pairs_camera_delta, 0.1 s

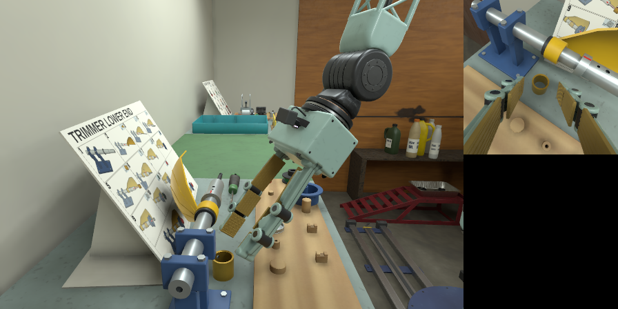R 18 137 508, -59 81 -1, -37 -26 89, 66. Base. Camera 347, -1 -96 -28

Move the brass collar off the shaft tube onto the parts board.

position x=-8 y=+14 z=+0 | base forward=+0 left=+0 turn_left=+0.0
